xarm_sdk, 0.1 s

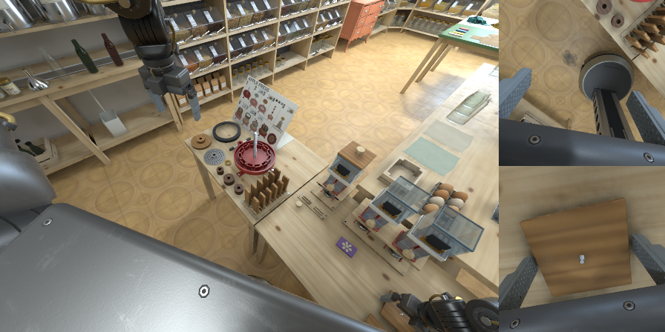R 267 -480 20, 0 0 -100, -45 -89 0, 110. L 471 361 509, 0 0 -100, 0 -100 0, 110. Base. Camera 120 24 832, 57 20 -80, 33 -94 0
right.set_servo_cartesian([267.3, -479.6, 19.7, -179.8, 0.2, -26.8])
right.set_gripper_position(850)
left.set_servo_cartesian([471.3, 361.3, 508.6, 180.0, 0.0, 0.0])
left.set_gripper_position(850)
base.move(0.0, 0.0, 0.0)

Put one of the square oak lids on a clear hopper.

right.set_servo_cartesian([267.3, -479.5, 19.8, -179.8, 0.2, -27.3])
right.set_gripper_position(734)
left.set_servo_cartesian([471.5, 361.4, 508.5, 180.0, 0.0, 0.0])
